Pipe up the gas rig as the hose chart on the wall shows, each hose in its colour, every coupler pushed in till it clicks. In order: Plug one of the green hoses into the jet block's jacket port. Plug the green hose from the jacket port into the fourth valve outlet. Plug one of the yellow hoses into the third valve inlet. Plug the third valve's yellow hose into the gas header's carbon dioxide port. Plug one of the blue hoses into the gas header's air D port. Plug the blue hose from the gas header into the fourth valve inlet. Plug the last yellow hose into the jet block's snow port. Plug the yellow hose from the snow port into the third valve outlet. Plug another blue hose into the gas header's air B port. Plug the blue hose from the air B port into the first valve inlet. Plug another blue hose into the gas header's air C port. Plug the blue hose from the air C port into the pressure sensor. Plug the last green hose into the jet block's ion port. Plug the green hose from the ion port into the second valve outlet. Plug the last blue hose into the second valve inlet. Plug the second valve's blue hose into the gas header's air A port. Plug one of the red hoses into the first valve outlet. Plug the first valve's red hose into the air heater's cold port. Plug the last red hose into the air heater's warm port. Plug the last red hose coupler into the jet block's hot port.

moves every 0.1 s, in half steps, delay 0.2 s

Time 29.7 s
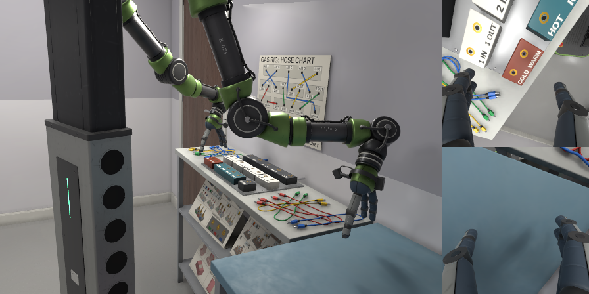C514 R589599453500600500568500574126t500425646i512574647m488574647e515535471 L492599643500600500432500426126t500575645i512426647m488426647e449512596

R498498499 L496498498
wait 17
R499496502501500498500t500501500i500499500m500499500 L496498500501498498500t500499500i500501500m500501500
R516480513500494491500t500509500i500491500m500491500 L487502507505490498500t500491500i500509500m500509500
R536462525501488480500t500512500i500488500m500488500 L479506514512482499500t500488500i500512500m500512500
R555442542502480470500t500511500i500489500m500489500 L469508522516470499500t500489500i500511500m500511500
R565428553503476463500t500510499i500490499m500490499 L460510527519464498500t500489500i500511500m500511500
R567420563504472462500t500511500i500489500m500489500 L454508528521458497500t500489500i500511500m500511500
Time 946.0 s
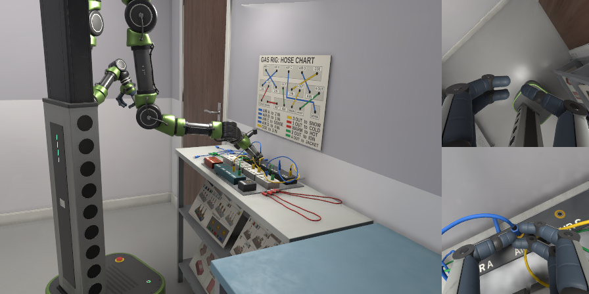C514 R547609643572567518510515402000t500493629i512513633m488501628e426557598 L365570743485594529595523478016t500517630i512484631m488484631e336556659

hold
hold
hold
hold
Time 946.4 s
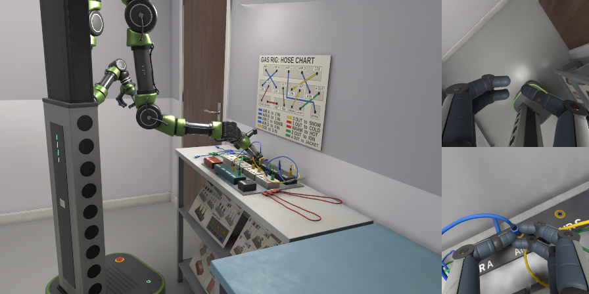C514 R547609643572567518510515402000t500493629i512513633m488501628e426557598 L365570743485594529595523478016t500517630i512484631m488484631e336556659

hold
hold
hold
hold
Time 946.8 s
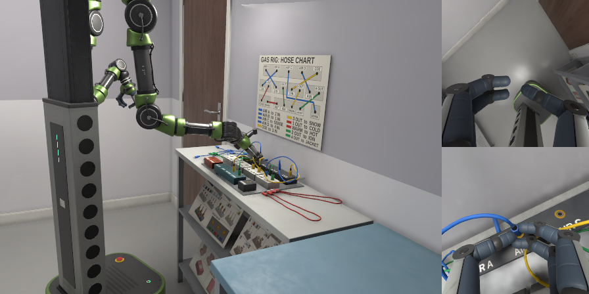C514 R547609643572567518510515402000t500493629i512513633m488501628e426557598 L365570743485594529595523478016t500517630i512484631m488484631e336556659

hold
hold
hold
hold
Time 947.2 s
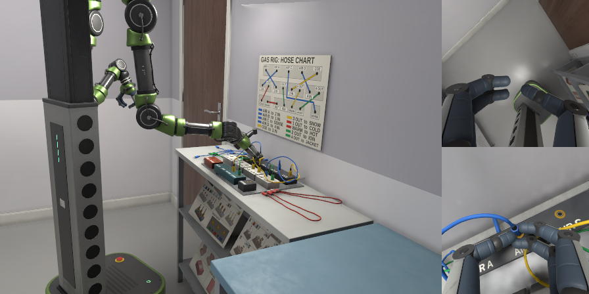C514 R547609643572567518510515402000t500493629i512513633m488501628e426557598 L365570743485594529595523478016t500517630i512484631m488484631e336556659

hold
hold
hold
hold
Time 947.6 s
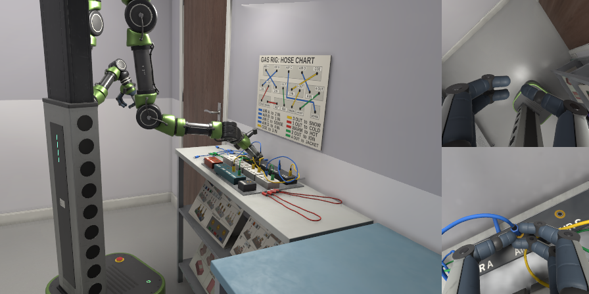C514 R547609643572567518510515402000t500493629i512513633m488501628e426557598 L365570743485594529595523478016t500517630i512484631m488484631e336556659

hold
hold
hold
hold
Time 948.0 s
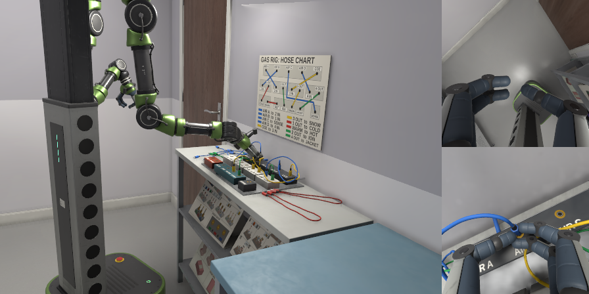C514 R547609643572567518510515402000t500493629i512513633m488501628e426557598 L365570743485594529595523478016t500517630i512484631m488484631e336556659

R496502498495500511500
R497502496487500520500
R497502496483500529500
R497502496480500530500
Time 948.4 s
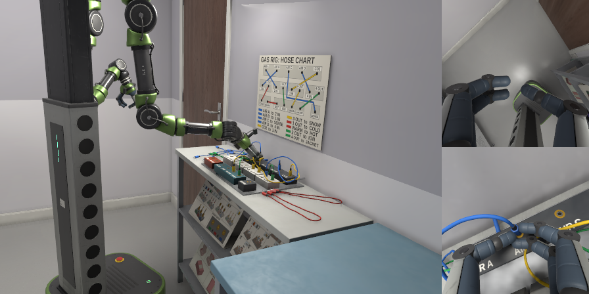C514 R547609643571569517510514402000t500493629i512513633m488501628e426557598 L365570743485594529595523478016t500517630i512484631m488484631e336556659

R497502496479500532500
R496502495480500530500
R496504494486500522500
R496506494
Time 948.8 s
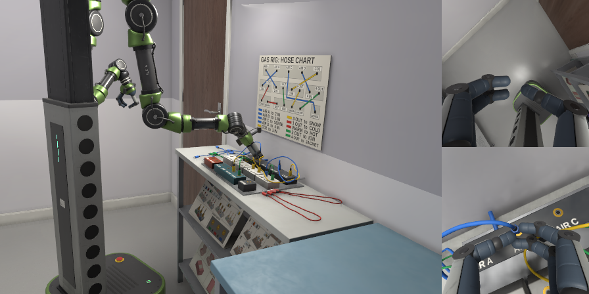C514 R547609643558581509509505401000t500492629i512513632m488501628e432557599 L365570743485594529595523478016t500517630i512484631m488484631e336556659

hold
R496506495
R496506498499500502500
hold
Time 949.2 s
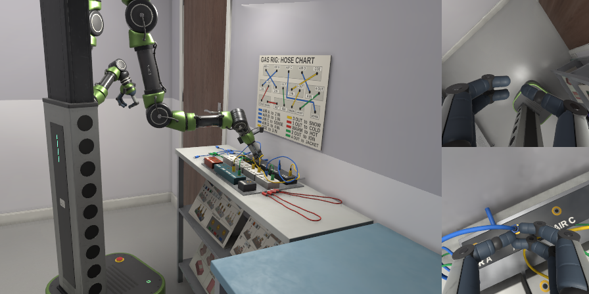C514 R546610642552585506509501400000t500492629i512512632m488501628e435556600 L365570743485594529595522478016t500517630i512484631m488484631e336556659

R500506500
R501504498
hold
R500502496
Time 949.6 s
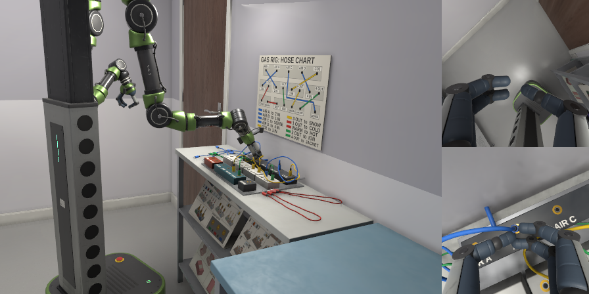C514 R546610642552586505509501400000t500492629i512512632m488501628e436556600 L365570743485594529595523478016t500517630i512484631m488484631e336556659

hold
hold
Rt500515489i500484491m500494496
R500504496t500521483i500479487m500489492
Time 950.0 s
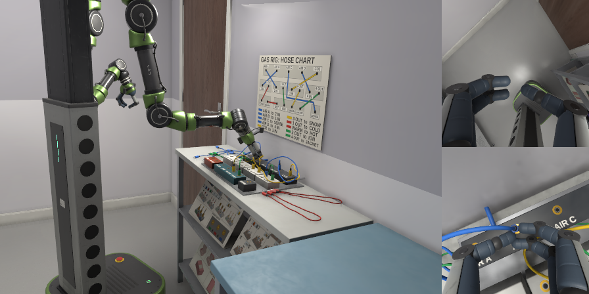C514 R546610642552586505509501400000t500492629i512512632m488501628e436556600 L365570743485594529595522478016t500517630i512484631m488484631e336556659

Rt500521482i500478486
R500504496
R500504496
hold
